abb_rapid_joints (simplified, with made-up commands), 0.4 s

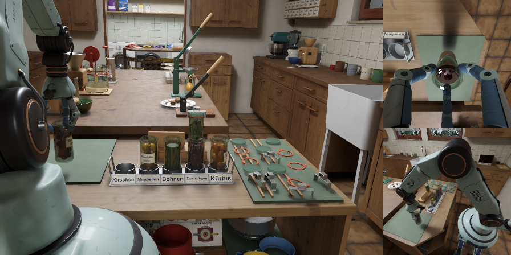R joints 85 29 101 12 49 -62, 36 -505 166, 1 -1 -100, 87 -50 1, 49, tips 0 -32 146, 28 16 146, -29 16 146. Torso joints 268. Base. Camera -261 451 465, -10 -95 -30, -100 9 3
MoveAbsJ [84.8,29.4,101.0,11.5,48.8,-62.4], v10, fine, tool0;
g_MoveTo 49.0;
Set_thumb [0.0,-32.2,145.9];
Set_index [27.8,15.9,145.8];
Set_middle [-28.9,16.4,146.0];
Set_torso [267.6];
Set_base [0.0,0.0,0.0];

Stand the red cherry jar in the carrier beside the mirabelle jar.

MoveAbsJ [96.8,27.3,101.3,10.3,52.7,-73.2], v300, fine, tool0;
g_MoveTo 34.3;
Set_thumb [0.0,-17.6,141.3];
Set_index [9.3,5.1,138.2];
Set_middle [-9.6,4.7,138.8];
Set_base [0.1,0.0,0.0];
